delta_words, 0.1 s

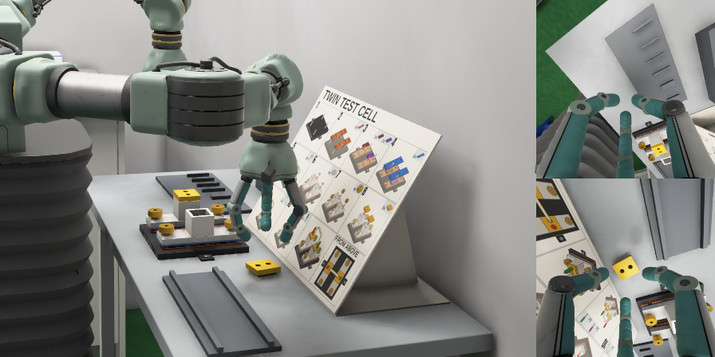R 14 459 1359, 0 100 0, -87 0 50, 54, tips 0 -35 146, 31 18 146, -31 17 147. L -194 378 1791, 0 100 0, 95 0 33, 21, tips 0 19 147, 16 -9 147, -16 -9 147. Base. Camera 535, 1 27 96, 100 -4 0

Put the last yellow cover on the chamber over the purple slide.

R right 1 down 3 tipaway 0 open 1t500500500i500499500m500500500 L away 1 open 1t500500500i500500500m499500500 B500500500
